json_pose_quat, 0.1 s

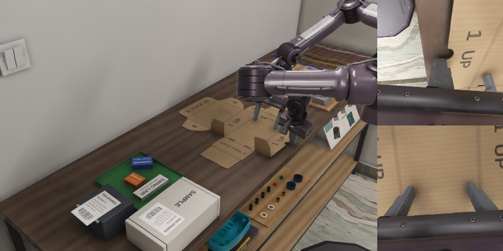R 497 -68 17, 3 35 -94, 100 -8 0, 88. L 351 -11 16, 10 -29 -95, 98 -12 13, 0. Base. Camera -77 1151 823, 53 -66 -53, -79 -62 -1
{"right": {"position": [0.497, -0.068, 0.017], "rotation": [0.121, -0.724, -0.667, -0.131], "gripper": 0.088}, "left": {"position": [0.351, -0.011, 0.016], "rotation": [0.143, 0.745, 0.649, -0.060], "gripper": 0.000}, "base": [0.000, 0.000, 0.000]}

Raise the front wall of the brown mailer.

{"right": {"position": [0.495, -0.069, 0.004], "rotation": [0.118, -0.724, -0.668, -0.128]}, "left": {"position": [0.354, -0.010, 0.022], "rotation": [0.194, 0.754, 0.627, -0.014]}}
